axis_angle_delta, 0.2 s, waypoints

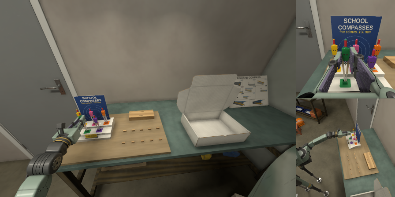R 808 65 168, 90 -43 -6, -43 -90 0, 19. Base. Camera 233 -47 569, 73 -45 -51, -52 -85 0

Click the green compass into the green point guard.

position: 0.1 0.1 -0.5; gripper: 0.0
base: 0.0 0.0 0.0
